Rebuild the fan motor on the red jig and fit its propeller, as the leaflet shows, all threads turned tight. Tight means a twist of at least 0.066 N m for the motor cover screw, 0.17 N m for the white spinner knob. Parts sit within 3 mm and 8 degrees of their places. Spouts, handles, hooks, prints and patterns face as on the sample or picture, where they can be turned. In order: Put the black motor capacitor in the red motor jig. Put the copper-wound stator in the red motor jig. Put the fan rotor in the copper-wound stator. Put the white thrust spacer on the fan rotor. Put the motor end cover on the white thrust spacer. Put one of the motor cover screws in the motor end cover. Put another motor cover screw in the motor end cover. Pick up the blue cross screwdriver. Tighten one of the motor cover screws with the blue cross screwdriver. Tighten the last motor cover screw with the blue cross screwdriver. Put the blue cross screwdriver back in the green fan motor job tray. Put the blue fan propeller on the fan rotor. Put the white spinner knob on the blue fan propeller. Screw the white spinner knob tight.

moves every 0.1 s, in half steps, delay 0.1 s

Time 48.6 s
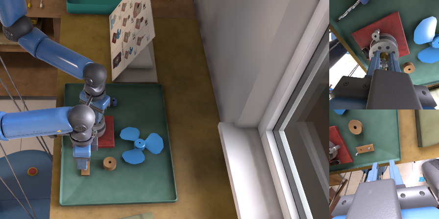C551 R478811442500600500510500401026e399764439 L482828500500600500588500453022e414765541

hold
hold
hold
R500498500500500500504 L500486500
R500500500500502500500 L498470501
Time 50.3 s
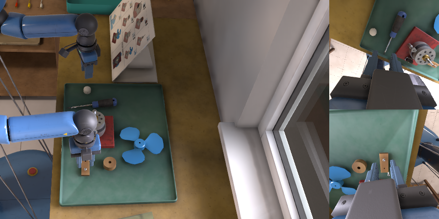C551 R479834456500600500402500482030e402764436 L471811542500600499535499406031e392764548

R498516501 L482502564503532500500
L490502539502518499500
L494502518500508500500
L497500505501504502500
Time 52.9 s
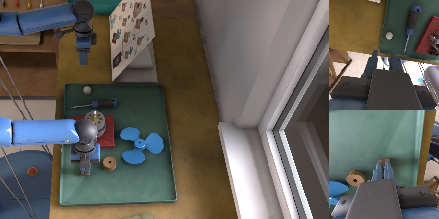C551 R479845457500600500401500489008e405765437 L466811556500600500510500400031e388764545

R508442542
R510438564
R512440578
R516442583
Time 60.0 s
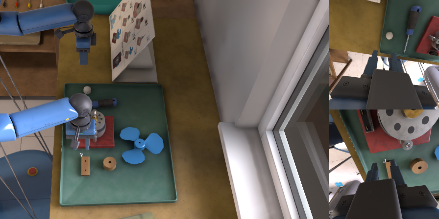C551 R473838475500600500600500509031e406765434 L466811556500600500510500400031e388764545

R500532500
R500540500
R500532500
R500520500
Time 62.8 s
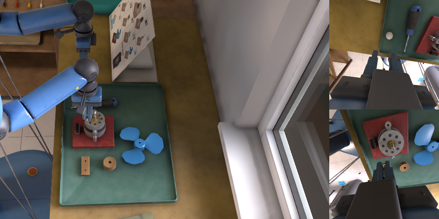C551 R477813494500600500600500509007e418765442 L466811556500600500510500400031e388764545

R517500581
R514534568
R507562538
R502574512
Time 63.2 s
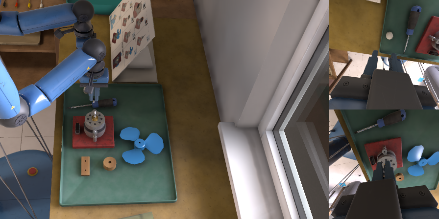C551 R481813513500600500599500510007e428763453 L466811556500600500510500400031e388764545

R500560500
R499534498
R499516498
hold
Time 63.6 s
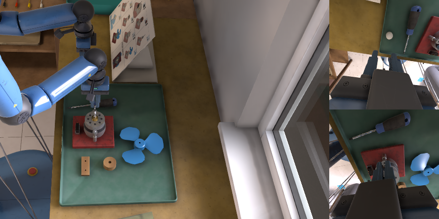C551 R481826514500600500599500510007e428763454 L466811556500600500510500400031e388764545

hold
hold
R500502500501500502500
R500506500500500503500
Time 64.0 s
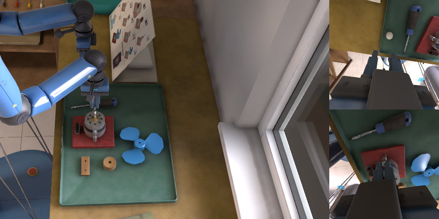C551 R481826514500600500599500510007e428763454 L466811556500600500510500400031e388764545

R500510500500500503500
R500510500
R500510500
R500510500
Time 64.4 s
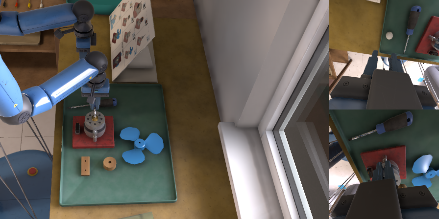C551 R481828514499600500599501510007e429763454 L466811556500600500510500400031e388764545

R500510500
R500510500
R500510500
R500510500
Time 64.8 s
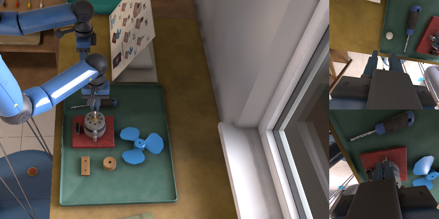C551 R481831514499600500599501510007e429763455 L466811556500600500510500400031e388764545

R500508500
R500500500
hold
hold
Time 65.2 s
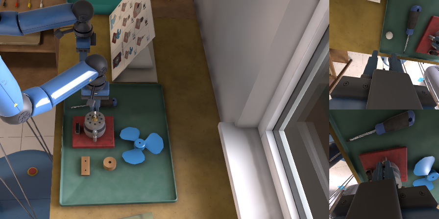C551 R481831514499600500599501510007e429763455 L466811556500600500510500400031e388764544

hold
hold
hold
R500500500500500500509
hold
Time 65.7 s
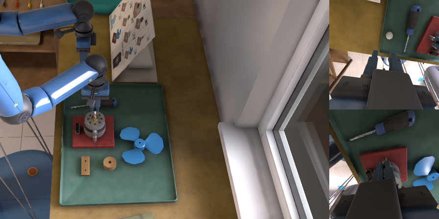C551 R481831514499600500599501510007e429763455 L466811556500600500510500400031e388764545

hold
hold
hold
hold
R500486500 L500500500500500500495
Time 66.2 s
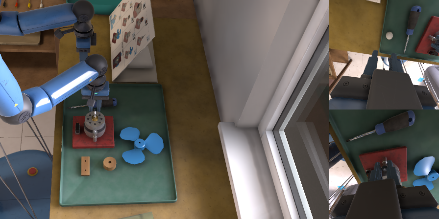C551 R481832514499600500599501510016e429763455 L466811556500600500510500400031e388764545

R500468500
R500442497
R500422487500504500500 L499500498
R498430460500524500500 L502506490500498500500
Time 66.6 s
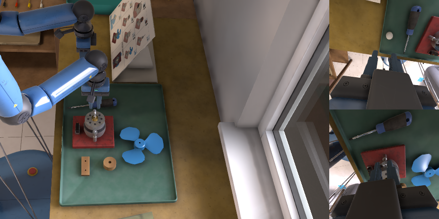C551 R481824514499600501599501510016e428763454 L466811556500600500510500400031e388764545

R496452428500548500500 L504516479
R496476406498560501500 L508532460500494500500
R496490393498566501500 L512546442500492500500
R496496390498568501500 L516556431500490500500
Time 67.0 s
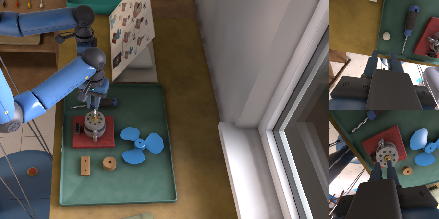C551 R481813500499600501598501480016e423765446 L467815552499600500513500401027e388764546

R497498392497568500500 L516562428499490498500
R497498392497570500500 L516560431499490498500
R497498392497570500500 L513552440499490498500
R496496390497568500500 L508542462
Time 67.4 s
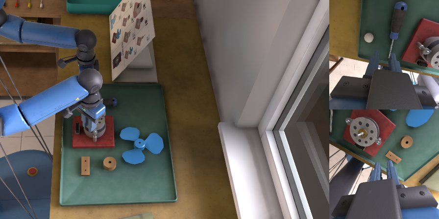C551 R480812476499600501575501433016e411765437 L471828536499600500520500402026e392764549

R494496391499566498500 L504530486
R495498399499564498500 L499514498
R497498407497558500500
R497498433497542500500 L500500500
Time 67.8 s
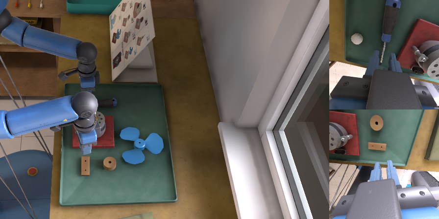C551 R479811453500600501533501405016e401764437 L472835531500600500522500403026e395765549

R500500459498526501500
R502500480498512501500
R501500494
hold
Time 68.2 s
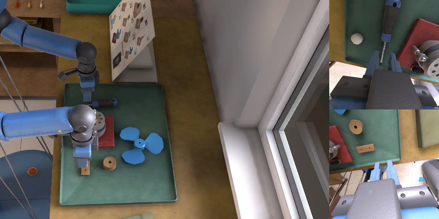C551 R478811442500600501511501401016e400764439 L472835531500600500522500402026e395765549

hold
L500508500
L501520502
L501534502
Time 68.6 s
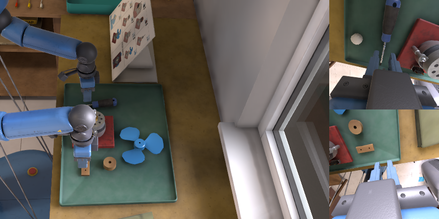C551 R478811442500600500511500401016e400764439 L472836531500600500522500402026e395765549

L501544502
L500546500
L500542500
L500532500
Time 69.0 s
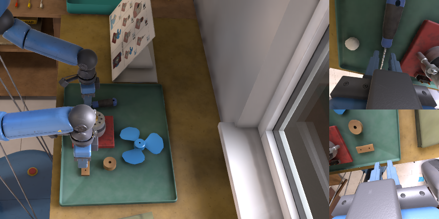C551 R478811442500600500511500401016e400764439 L472845532500600500522500402026e397765549

L500520500
L500508500
hold
hold
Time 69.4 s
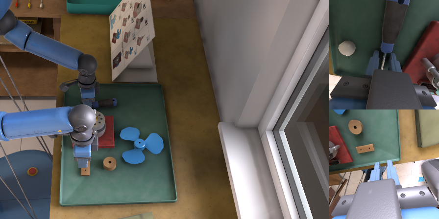C551 R478811442500600500511500401016e400764439 L472850532500600500522500402026e398765548

R500500500500500500539 L500500500500500500474
hold
hold
hold
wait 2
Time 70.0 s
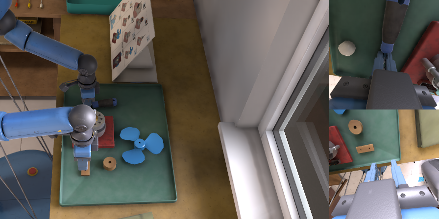C551 R478811442500600500511500401040e400764439 L472850532500600500522500402005e398765548

hold
hold
L500492500
L500482500
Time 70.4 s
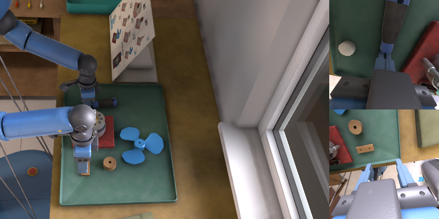C551 R478811442500600500511500401055e400764439 L472850532500600500522500402004e398765548

L500464500
L500440500
L503420497
L513410494
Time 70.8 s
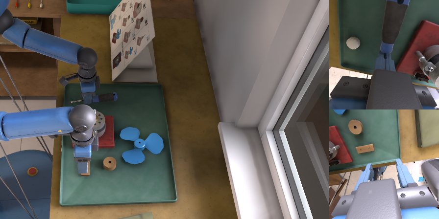C551 R478811442500600500511500401055e400764439 L472840531500600500522500402004e396765549

R502496506503500500500 L524416488496516495500
R507490515507500499500 L533434484486546483500
R516478533514500501500 L537450483480568472500
R525464557525500503500 L539456478475578466500
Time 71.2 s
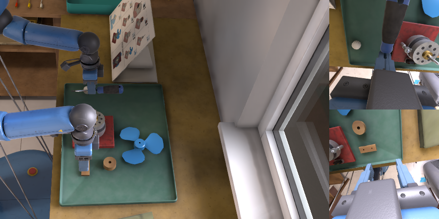C551 R479810445499600504511504401055e400764439 L478823529508599492498492400004e395765549

R532454574534502504500 L542460476474584465500
R537446583537500504500 L547460472475586463500
R539444587539500504500 L549460471475586463500
R541444588541500506500 L549462471474586465500
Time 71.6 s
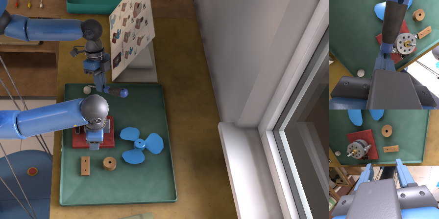C551 R487799461497596529510529405055e410765439 L487814523520591463436483425004e395765548

R541442588541500506500 L543462473475582466500
R541440588539500504500 L537464475478574469500
R538442588541500503500 L529472482483558475500
R535446585542500504500 L517482489489538483500
